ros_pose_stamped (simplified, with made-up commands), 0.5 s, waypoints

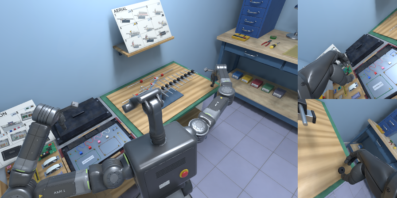R 506 -778 858, 0 0 -100, 77 -64 0, 35, tips 15 22 124, 24 72 125, 7 72 125, -10 40 66, -21 39 60. L 364 357 1124, 10 1 -100, -99 -9 -10, 35, tips 15 -22 124, 23 -72 125, 6 -72 125, -10 -40 66, -21 -39 60. Base. Camera -329 200 1739, 69 -31 -66, -45 -89 -6
right_pose: {position: {x: 0.5063, y: -0.7776, z: 0.8585}, orientation: {x: 0.905, y: 0.425, z: 0.002, w: 0.002}}
right_gripper: {position: 0.0348}
right_thumb: {thumb_x: 0.0151, thumb_y: 0.0221, thumb_z: 0.1245}
right_index: {index_x: 0.0237, index_y: 0.0717, index_z: 0.1250}
right_middle: {middle_x: 0.0067, middle_y: 0.0721, middle_z: 0.1252}
right_ring: {ring_x: -0.0097, ring_y: 0.0401, ring_z: 0.0659}
right_little: {little_x: -0.0213, little_y: 0.0392, little_z: 0.0596}
left_pose: {position: {x: 0.3643, y: 0.3568, z: 1.1242}, orientation: {x: -0.738, y: 0.673, z: -0.034, w: 0.036}}
left_gripper: {position: 0.0346}
left_thumb: {thumb_x: 0.0153, thumb_y: -0.0220, thumb_z: 0.1242}
left_index: {index_x: 0.0234, index_y: -0.0716, index_z: 0.1252}
left_middle: {middle_x: 0.0059, middle_y: -0.0716, middle_z: 0.1254}
left_ring: {ring_x: -0.0096, ring_y: -0.0403, ring_z: 0.0662}
left_little: {little_x: -0.0210, little_y: -0.0395, little_z: 0.0599}
base: {forward: 0.0000, left: 0.0000, turn_left: 0.000}

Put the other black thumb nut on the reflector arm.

right_pose: {position: {x: 0.5050, y: -0.7777, z: 0.8270}, orientation: {x: 0.907, y: 0.421, z: -0.004, w: 0.000}}
right_gripper: {position: 0.0346}
right_thumb: {thumb_x: 0.0153, thumb_y: 0.0219, thumb_z: 0.1245}
right_ring: {ring_x: -0.0097, ring_y: 0.0401, ring_z: 0.0660}
right_little: {little_x: -0.0210, little_y: 0.0392, little_z: 0.0601}
left_pose: {position: {x: 0.3644, y: 0.3567, z: 1.1243}, orientation: {x: -0.738, y: 0.673, z: -0.035, w: 0.036}}
left_gripper: {position: 0.0341}
left_thumb: {thumb_x: 0.0151, thumb_y: -0.0218, thumb_z: 0.1242}
left_index: {index_x: 0.0233, index_y: -0.0716, index_z: 0.1252}
left_middle: {middle_x: 0.0057, middle_y: -0.0710, middle_z: 0.1255}
left_ring: {ring_x: -0.0104, ring_y: -0.0402, ring_z: 0.0660}
left_little: {little_x: -0.0208, little_y: -0.0395, little_z: 0.0599}
base: {forward: 0.0001, left: -0.0001, turn_left: 0.000}
